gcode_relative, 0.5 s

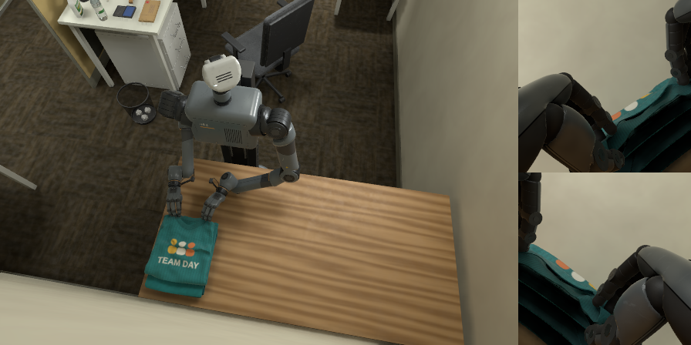R 389 -214 74, 80 20 -57, 55 13 82, 22, tips 17 17 123, 24 55 125, 6 56 125, -13 55 121. L 384 -75 76, 79 -24 -56, -54 15 -83, 18, tips 17 -20 124, 24 -55 125, 6 -53 125, -13 -55 121. Base. Camera 763 263 1557, -41 -7 -91, -16 99 0

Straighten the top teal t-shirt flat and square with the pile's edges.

T1 G91 G1 X-2.4 Y-0.1 Z-2.4 A0.0 B0.0 C0.0 S5.8
T1 M100 (thumb) 0.1 11.1 0.0
T1 M100 (index) 0.2 -7.3 -1.1
T1 M100 (middle) 0.0 -3.8 -0.3
T1 M100 (ring) 1.4 -5.3 0.2
T2 G91 G1 X-2.4 Y0.3 Z-1.7 A0.0 B0.0 C0.0 S0.0
T2 M100 (thumb) 2.0 -32.4 -8.1
T2 M100 (index) -0.8 15.6 -5.6
T2 M100 (middle) 0.0 8.6 -4.2
T2 M100 (ring) 1.4 5.6 0.1
